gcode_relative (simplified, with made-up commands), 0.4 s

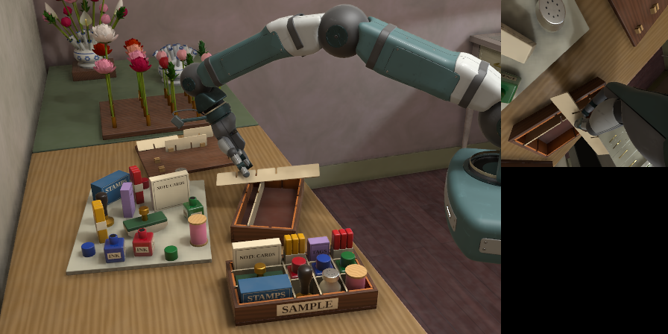R 572 -58 87, -60 64 -49, -12 -67 -73, 0, tips 15 40 124, 17 53 125, 7 45 63. Base. Camera 271 1002 637, 24 -87 -44, -97 -25 -2

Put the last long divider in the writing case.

G91 G1 X-10.7 Y-4.5 Z3.8 A-8.7 B2.7 C-13.6 S0.0
